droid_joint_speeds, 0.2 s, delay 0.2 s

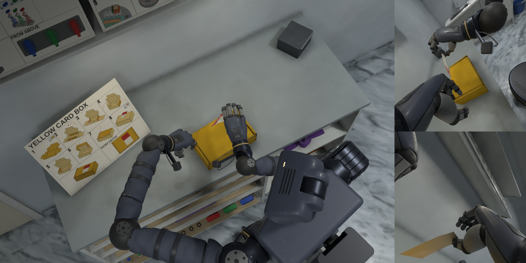R joints 13 11 -50 121 -75 -83 53, 508 -134 1068, 73 -47 -49, 49 -14 86, 25, tips 14 26 125, 22 66 125, 4 66 125, -13 67 122, -27 69 109. L joints 93 38 -102 94 -61 52 132, 512 69 1015, -1 0 -100, 3 100 0, 18, tips 15 -24 124, 15 -71 126, 6 -43 74, -10 -40 66, -21 -39 59. Torso joints 754. Base. Camera -56 332 2530, 36 -21 -91, -65 -76 -9

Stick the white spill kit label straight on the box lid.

[0.11, -0.37, -0.04, -0.58, -0.46, -0.34, 0.05, 0.74, 0.000, 0.006, 0.001, 0.000, 0.000, 0.000, 0.000, 0.000, 0.000, 0.000, 0.000, 0.000, 0.000, 0.000, 0.000, -0.16, -0.37, 0.06, -0.53, 0.07, 0.11, -0.29, 0.81, 0.000, 0.000, 0.000, 0.000, 0.000, 0.000, 0.000, 0.000, 0.000, 0.000, 0.000, 0.000, 0.000, 0.000, 0.000, 0.000, 0.000, 0.000, 0.00]
